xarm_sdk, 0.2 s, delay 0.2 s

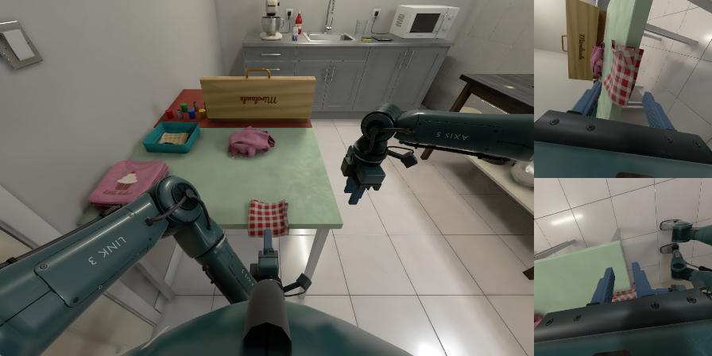R 482 -224 942, 0 1 -100, -100 0 0, 30. L 416 -3 805, 97 1 -24, -24 0 -97, 69. Base. Head 0 43. Camera 112 0 1348, 73 0 -68, 0 -100 0
right.set_servo_cartesian([481.7, -223.5, 941.8, 179.9, 0.5, -90.0])
right.set_gripper_position(235)
left.set_servo_cartesian([416.0, -2.8, 805.5, -104.1, 0.0, -89.5])
left.set_gripper_position(531)
base.move(0.0, 0.0, 0.0)
head.move(-0.1, 43.1)

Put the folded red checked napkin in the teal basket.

left.set_servo_cartesian([427.8, -3.0, 799.0, -104.1, 0.0, -89.5])
left.set_gripper_position(584)
base.move(0.3, 0.0, 0.0)
